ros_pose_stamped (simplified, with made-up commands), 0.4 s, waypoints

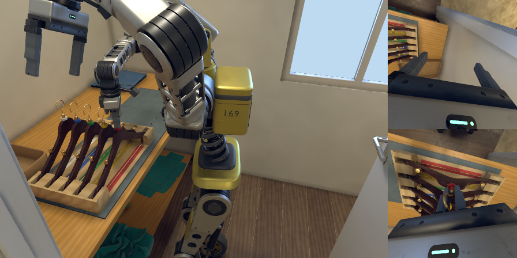R 345 -29 612, 0 0 -100, -26 97 0, 12. L 302 305 958, 19 35 -92, 12 92 37, 110. Base. Camera -26 798 1166, 8 -83 -56, -99 -10 0
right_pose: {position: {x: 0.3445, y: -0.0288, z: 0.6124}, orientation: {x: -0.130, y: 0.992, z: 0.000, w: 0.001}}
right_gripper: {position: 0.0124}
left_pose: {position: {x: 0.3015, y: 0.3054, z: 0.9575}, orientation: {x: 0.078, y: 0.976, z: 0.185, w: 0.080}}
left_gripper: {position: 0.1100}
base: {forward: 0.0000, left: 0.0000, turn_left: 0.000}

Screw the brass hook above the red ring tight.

right_pose: {position: {x: 0.3444, y: -0.0289, z: 0.6121}, orientation: {x: 0.348, y: 0.937, z: -0.001, w: 0.001}}
right_gripper: {position: 0.0000}
left_pose: {position: {x: 0.3016, y: 0.3052, z: 0.9574}, orientation: {x: 0.078, y: 0.976, z: 0.185, w: 0.080}}
base: {forward: -0.0001, left: 0.0001, turn_left: 0.000}
